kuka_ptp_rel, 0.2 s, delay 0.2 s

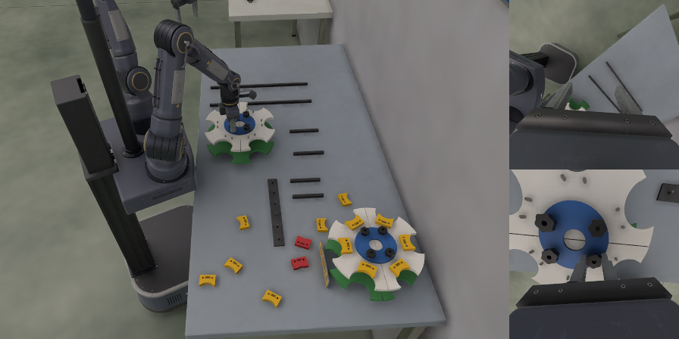R joints -58 38 -38 118 6 39 33, 359 -58 970, 1 0 -100, -22 -98 0, 26. L joints 20 0 8 85 -20 91 -80, 365 387 1222, 0 0 -100, 92 39 0, 81. Torso joints 574. Base. Camera -81 -1185 2036, 29 61 -74, 90 -44 -1

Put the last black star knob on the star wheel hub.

R: PTP_REL {A1 -1.15, A2 0.88, A3 -1.91, A4 -0.24, A5 2.63, A6 0.70, A7 6.15}
R: GRIP(14.8)
